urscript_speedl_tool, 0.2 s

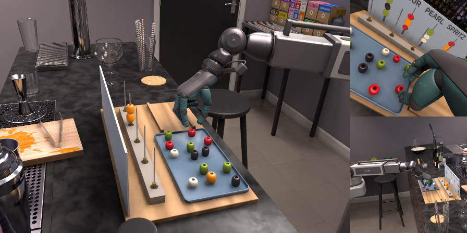R 62 406 746, 4 99 -14, -96 0 -29, 27, tips 15 27 122, 24 68 123, 6 69 123, -8 31 78, -18 32 71. Base. Camera 471, 2 47 88, 100 -4 0

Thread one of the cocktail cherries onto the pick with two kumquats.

speedl(in_tool([-0.015, 0.000, 0.078, 0.00, 0.00, 0.00]), a=5)
rq_move(183)
set_thumb([0.000, 0.000, 0.000])
set_index([0.000, 0.000, 0.000])
set_middle([0.000, 0.000, 0.000])
set_ring([0.000, 0.000, 0.000])
set_little([0.000, 0.000, 0.000])
set_base([0.000, 0.000, 0.00])
